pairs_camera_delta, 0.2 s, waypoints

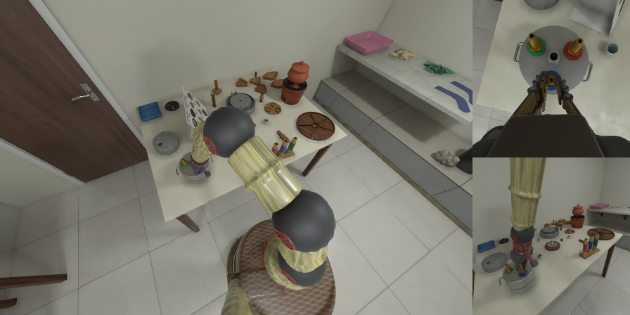R -235 58 1002, -27 23 94, 74 -57 35, 18. Camera 1826, 0 -54 -84

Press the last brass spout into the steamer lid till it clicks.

position x=-2 y=-2 z=+4 rotation rx=-0.2 ry=+0.2 rz=+0.1 grip=-18
